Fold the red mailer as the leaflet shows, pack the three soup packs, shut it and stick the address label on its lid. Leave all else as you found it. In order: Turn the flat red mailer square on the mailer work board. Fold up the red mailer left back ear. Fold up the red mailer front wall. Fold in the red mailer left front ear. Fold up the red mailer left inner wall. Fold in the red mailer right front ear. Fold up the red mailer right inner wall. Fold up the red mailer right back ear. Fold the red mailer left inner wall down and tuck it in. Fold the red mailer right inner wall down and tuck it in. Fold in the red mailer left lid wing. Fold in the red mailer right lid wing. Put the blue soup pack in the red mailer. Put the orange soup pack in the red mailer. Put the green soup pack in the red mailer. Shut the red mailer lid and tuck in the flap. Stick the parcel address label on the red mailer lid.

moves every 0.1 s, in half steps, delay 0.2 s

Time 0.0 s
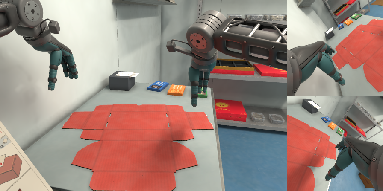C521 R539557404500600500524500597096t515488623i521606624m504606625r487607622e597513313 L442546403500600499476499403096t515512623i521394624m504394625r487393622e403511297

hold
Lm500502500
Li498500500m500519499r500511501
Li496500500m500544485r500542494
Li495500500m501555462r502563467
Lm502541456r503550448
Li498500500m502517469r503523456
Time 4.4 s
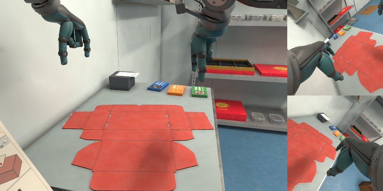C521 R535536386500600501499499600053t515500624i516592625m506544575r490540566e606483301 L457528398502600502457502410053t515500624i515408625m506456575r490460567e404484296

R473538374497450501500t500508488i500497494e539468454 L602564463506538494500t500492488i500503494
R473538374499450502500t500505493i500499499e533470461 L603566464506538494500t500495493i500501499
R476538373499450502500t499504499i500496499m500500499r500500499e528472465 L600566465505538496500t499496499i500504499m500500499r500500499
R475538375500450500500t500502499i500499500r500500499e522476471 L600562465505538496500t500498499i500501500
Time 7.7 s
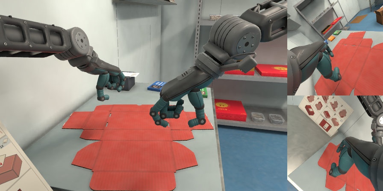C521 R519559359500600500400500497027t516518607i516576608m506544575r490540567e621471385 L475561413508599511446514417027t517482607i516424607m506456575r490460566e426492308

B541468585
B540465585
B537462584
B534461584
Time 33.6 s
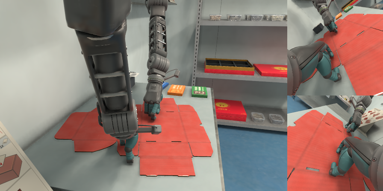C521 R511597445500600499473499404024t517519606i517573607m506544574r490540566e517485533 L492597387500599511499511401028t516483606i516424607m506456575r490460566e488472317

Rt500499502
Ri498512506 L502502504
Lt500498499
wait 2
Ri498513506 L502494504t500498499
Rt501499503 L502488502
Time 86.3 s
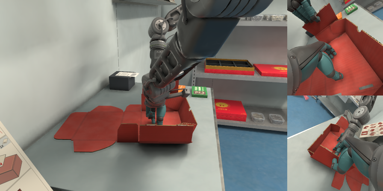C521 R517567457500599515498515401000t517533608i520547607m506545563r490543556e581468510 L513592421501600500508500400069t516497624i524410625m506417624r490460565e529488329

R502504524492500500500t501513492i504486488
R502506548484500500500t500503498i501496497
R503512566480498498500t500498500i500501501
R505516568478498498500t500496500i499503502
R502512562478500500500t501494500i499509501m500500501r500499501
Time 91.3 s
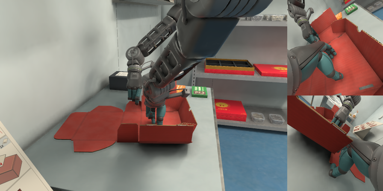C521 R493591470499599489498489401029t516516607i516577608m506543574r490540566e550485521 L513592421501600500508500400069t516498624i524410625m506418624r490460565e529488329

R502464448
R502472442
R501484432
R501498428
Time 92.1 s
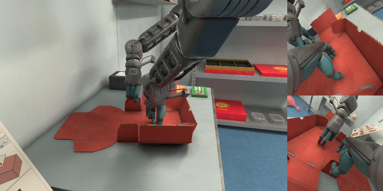C521 R493583449500599489498489401026t516519606i516577608m506543574r490540566e554486515 L513592421501600500508500400069t516497624i524410625m506417624r490460565e529488329

R500536468
R500536480t500498500
R500532488
R500518494
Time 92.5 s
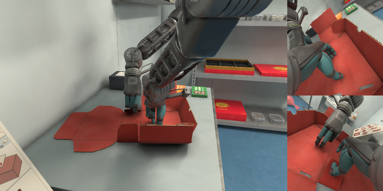C521 R493590440500599489498489401026t516519606i516577608m506543574r490540566e550490508 L513592421501600500508500400069t516497624i524410625m506417624r490460565e529488329

R502502500t500498500
R502480512
R500460524t500499500
R500454540
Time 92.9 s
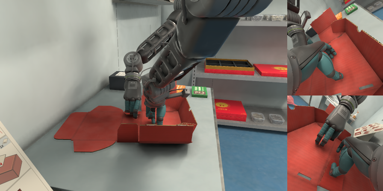C521 R493592439500599489498489401028t516517606i516577608m506543574r490540566e548491505 L513592421501600500508500400069t516497624i524410625m506417624r490460565e529488329

R500458550
R499470564
R493482570
R488498556
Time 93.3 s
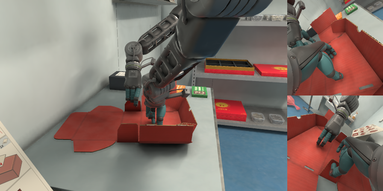C521 R493583448500599489498489401028t516517606i516577608m506543574r490540566e553487513 L513592421501600500508500400069t516497624i524410625m506417624r490460565e529488329

R486508534
R492510516
R498504506
hold
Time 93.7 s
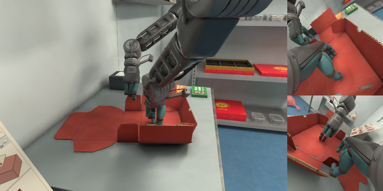C521 R491582458500599489498489401028t516517606i516577608m506543574r490540566e553485519 L513592421501600500508500400069t516497624i524410625m506417624r490460565e529488329

hold
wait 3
R502502500
hold
hold
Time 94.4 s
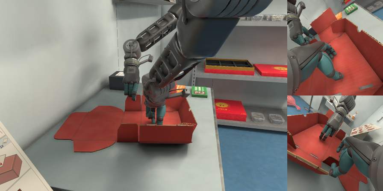C521 R491583458500599489498489401028t516517606i516577608m506543574r490540566e552485519 L513592421501600500508500400069t516497624i524410625m506417624r490460565e529488329

hold
R496500502t501505500i500495500
R494500502504500500500
R492502502i501495500
R494502502504500500500t501502500i501494500
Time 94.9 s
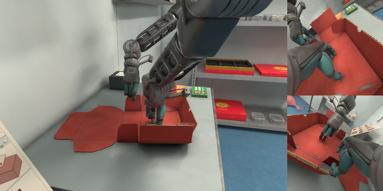C521 R490583458500599489498489401025t516519606i516574608m506543574r490540566e552485519 L513592421501600500508500400069t516497624i524410625m506417624r490460565e529488329

R494502504504500500500i501495500
R494500502504500500500t500501500i500494500
R492500502504500500500t500503500i500495500
R492502502506500500500t500504500i500495500
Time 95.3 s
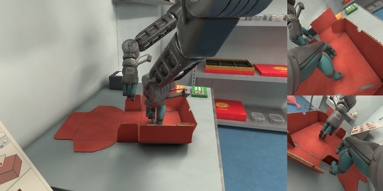C521 R489583458500600492498492400018t517523607i517567608m506543574r490540566e551486519 L513592421501600500508500400069t516497624i524410625m506417624r490460565e529488329

R494502502t501504500i501494500
R494502502504500500500t501504500i501494500
R494502504504500500500t501504500i501494500
R494502502504500500500t500504500i501494500
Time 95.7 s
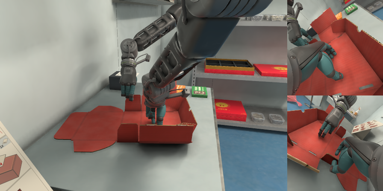C521 R487584459500600496498496400010t517527607i518561608m506543574r490540566e550487518 L513592421501600500508500400069t516497624i524410625m506417624r490460565e529488329

R494502504506500500500t500504500i501494500
R494502502t500504499i501495499
R496500502t500504499i500497499
Rt500504500
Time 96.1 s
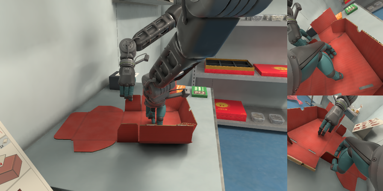C521 R486584459500600499498499400002t518532607i519553609m506543574r490540566e549487518 L513592421501600500508500400069t516497624i524410625m506417624r490460565e529488329

Rt500504500
Rt500502500i500499500
Rt501507496i502492496m500500499r500500499
Rt501515490i503485489m500500497r500500497
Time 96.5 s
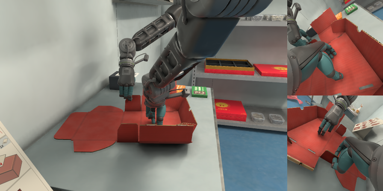C521 R486584459500600499498499400000t518536607i519552608m506543574r490540566e549487518 L513592421501600500508500400069t516497624i524410625m506417624r490460565e529488329

Rt503521485i505480483
R504498502502502502500t503520486m500500497r500500497
R518490496502510508500t503521486i505479483m500500497r500500497
R536480492500520512500m500500497
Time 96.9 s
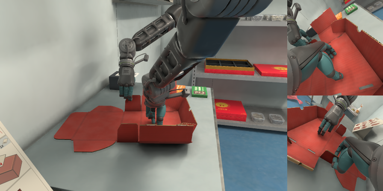C521 R486584459500600499498499400000t518537606i519551608m506543571r490540563e549487518 L513592421501600500508500400069t516497624i524410625m506417624r490460565e529488329

R550478490498526516500i505479482m500500497r500500497
R556484488496528518500m500500497r500501497
R560492486496528518500
R562500486496528518500t504522484m500500497r500501498
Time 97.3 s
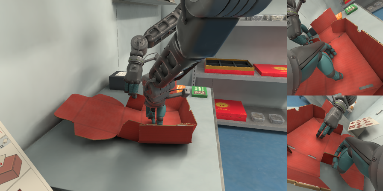C521 R492581457489599500483498401000t517537607i519551609m507544567r490540559e560482516 L513592421501600500508500400069t516497624i525410625m506417624r490460565e529488329

R562510486494530518500
R558516484492530518500
R554524484492528518500m500501498r500501499
R550528490492526516500e427516581
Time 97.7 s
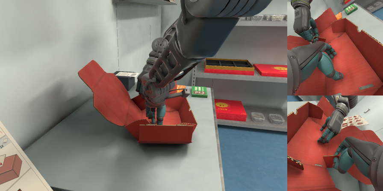C521 R502581454475597500464490407000t515537607i519551609m507544564r490541557e573474514 L513592421501600500508500400069t516497624i525410625m506417624r490460565e529488329

R538520502496516508500e450512546
hold
hold
hold
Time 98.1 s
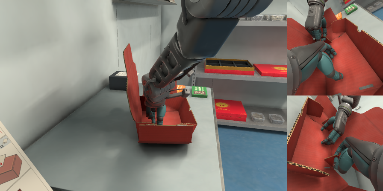C521 R508585452465594501451483414000t514538606i519551609m507545563r490542556e563476527 L513592421501600500508500400069t516498624i525410625m506417624r490460565e529488329

R510504498t508521485r500501499
R510510498
R508514498
R506514500
R502514500
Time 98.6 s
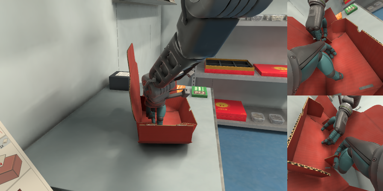C521 R509586452465594501452483414000t514538606i519551609m507545563r490543555e562476527 L513592421501600500508500400069t516498624i525410625m506417624r490460565e529488329

R500512502
R498512502
Rt507521487i505479481
hold
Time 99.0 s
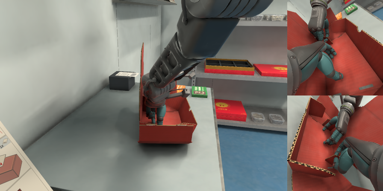C521 R510587452465594500451482415000t515538605i519551609m507545563r490543555e560477527 L513592421501600500508500400069t516498624i524410625m506417624r490460565e529488329

hold
R498512502 L502484494t499496501
R498514502 L504464486t499497501i499502501m500495502
R498518502t506521487i505480483 L510430482502504502500t500501500i499499500m500497500r500500501
R498518502 L514404470500508502500m500497500
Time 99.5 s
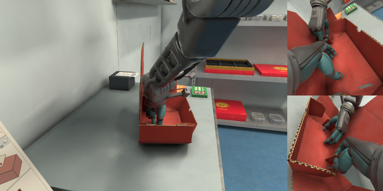C521 R510587452465594500451482415000t515537605i519551608m507545563r490543555e560478527 L513591420501600499508499400067t515495624i524412625m506414625r490460565e530487328

L522386462500512500500i500499500
R498518502 L522388450502512500500m500499500
L515410422504508500500
R498520502 L509436398506506500500
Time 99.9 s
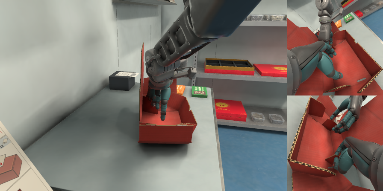C521 R510588452465594500451482415000t515537604i519551608m507545563r490543555e560478527 L517572415500600500502500400070t515495624i523411625m506411625r490460566e533478316

L501460384510504500500
L499478384516502500500
L499490420518500498500
L498498458514500500500
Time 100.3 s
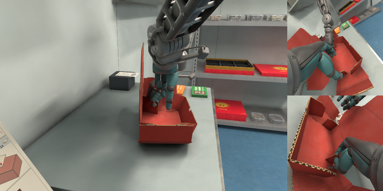C521 R510588452465594500451482415000t514538604i519551608m507545563r490543555e560478527 L519557396500600505497505400070t515495624i524411625m506410625r490460566e527458297

L496506476512500500500
L498508480512498500500
L496508480512498500500
L500506476510500500500e436490507
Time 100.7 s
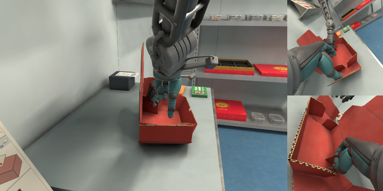C521 R510588452465594500451482415000t514538604i519551608m507545563r490543555e560478527 L519556385501599516497516401070t515496624i524411625m506410625r490460566e514447291

L500506474510500500500e450492506
L498508474510500500500e466496506
L504506478512502498500e476498506
L502506480512502498500e484502506
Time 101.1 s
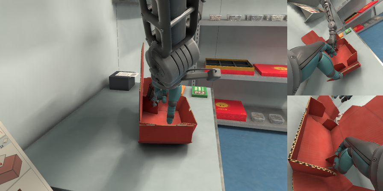C521 R510588452465594500451482415000t514538604i519551608m507545563r490543555e560478527 L518558380500597525498525403070t515496624i524411625m506410625r490460566e501445292

L500506480512500500500
L502506482512500500500
L500506480512500500500
L500506480512500500500
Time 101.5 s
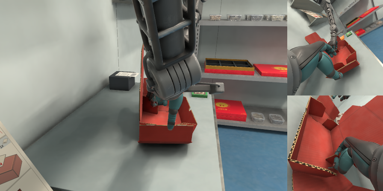C521 R510588452465594500451482415000t514538604i519551608m507545563r490543555e560478527 L518559376500594533498533406070t515496624i524411625m506410625r490460566e498445294

L500512476518500500500e498518508
L500526466532502500500e500542520
L500536456542502500500e506568534
L500540454548500498500e514586548
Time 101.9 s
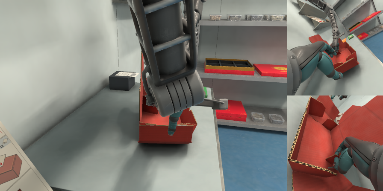C521 R510588452465594500451482415000t514538604i519551608m507545563r490543555e560478527 L518561372500590543498543410070t515496624i524411625m506410625r490460566e496448295

L502550468542500498500e526600560
L500564492530500500500e535604576
L500560516520500500500
L500542534514500500500
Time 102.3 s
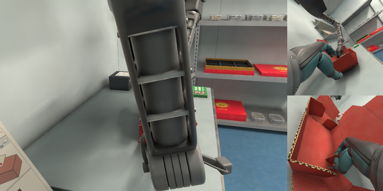C521 R510588452465594500451482415000t514538604i519551608m507545563r490543555e560478527 L518569365502571570499570429070t515496624i524411625m506410625r490460566e499465305

L498520544510498502500
L498502554508498502500
L498494558506500500500
L498494560504500500500
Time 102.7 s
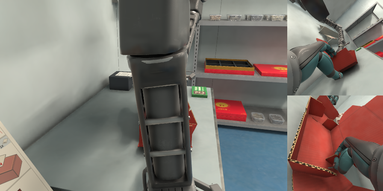C521 R510588452465594500451482415000t514538604i519551608m507545563r490543555e559478527 L518577371502561579499579439071t515496624i524409625m506410625r490460566e504480319

L498496558i500503500
L498494558502500500500
L500494556i500501500
L500496556i500499500e490506512
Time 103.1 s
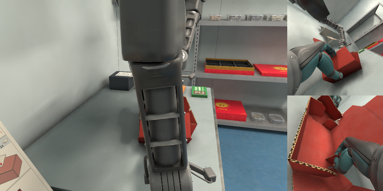C521 R510588452465594500451482415000t514538604i519551608m507545563r490543555e559478527 L518576384502558581499581442070t515496624i524411625m506410625r490460566e503481321

L504498552500494500500e496508510
L508500548498484500500e514508504
L522498532492470500500e538502490
L536496510488456498500
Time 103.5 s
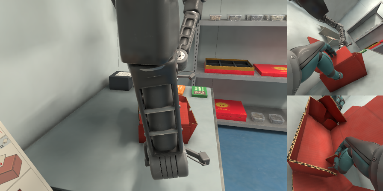C521 R510588452465594500451482415000t514538604i519551608m507545563r490543555e560478527 L519575396501557582500582443070t515496624i524411625m506411625r490460566e502483323

L552494498488444496500m501500501
L560494498486438496500
L564494498484438494500
L564494500486438492500i500501500m500500499
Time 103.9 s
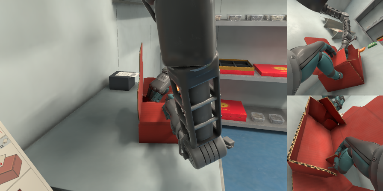C521 R510588452465594500451482415000t514538603i519551608m507545563r490543555e560478527 L525574400478563575519578440071t515496624i523410625m506410625r490460566e515483320

L558496508488436492500e594508539
L546498516490436492500i501502500
L524500522492444494500
L500500528496456498500
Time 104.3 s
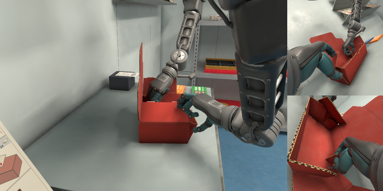C521 R510588452465594500451482415000t514538603i519551608m507545563r490543555e560478527 L537573399453572551550570449071t515496624i523410625m507411625r490460566e536483323

L474500524498472500500
L456502514i500501501
L456506502496498494500
L462508502492500486500
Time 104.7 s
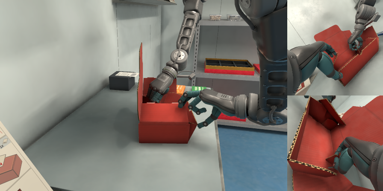C521 R510588452465594500451482415000t514538603i519551608m507545563r490543555e560478527 L538573404441574532566567466070t515496624i524411625m507410625r490460566e547485334

L470516504484500472500e480488464
L474524504478502460500t498498501e480484460
L480528504478504458500e484484464
L484530504480506462500
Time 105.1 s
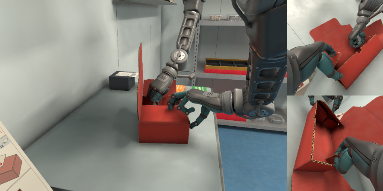C521 R510588452465594500451482415000t514538603i519551608m507545563r490543555e559478527 L531575405450583526574556463072t516497624i524410626m507410625r490460566e543484328

L502526494486510474500i500499500m499502501
L528514478494514490500t499488500i499502500m499506501r500500498
L536508466498530498500t500479499i499508500m499512500r500500497
L524504464500552500500t502470496i499514499m499520497
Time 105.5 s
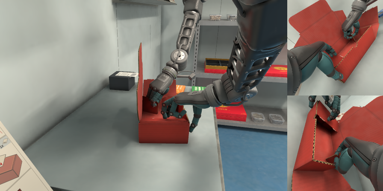C521 R510588452465594500451482415000t514538604i519551608m507545562r490543555e559478527 L530581406474595515583530453073t515497625i524412626m507408625r490460566e541481322

R498520500 L496504466500568500500t500509500i500496500m500503500r500500502
L480506472500576500500t499519500
L464506478502578500500t498524500i501491500e398478461
L452504484504578500500t499508499
